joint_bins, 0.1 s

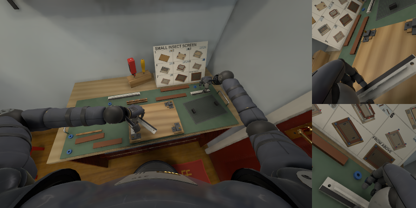R joints 41 36 -30 66 48 -57 -4, 671 -350 875, 0 0 -100, 98 19 0, 21, tips 15 22 124, 15 73 126, 6 43 74, -10 40 66, -21 39 59. L joints 60 51 -92 131 28 -61 55, 400 96 903, 1 2 -100, -80 59 0, 14, tips 15 -26 124, 15 -66 125, 7 -45 63, -10 -43 56, -22 -41 51. Torso joints 756. Base. Head 0 55. Camera 122 0 1456, 57 0 -82, 0 -100 0

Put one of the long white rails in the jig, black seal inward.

128 128 128 128 128 128 128 58 128 128 128 128 128 128 128 128 128 128 128 128 128 128 128 124 116 128 130 118 106 147 1 128 128 128 128 128 128 128 128 128 128 128 128 128 128 128 128 128 128 128 128 128
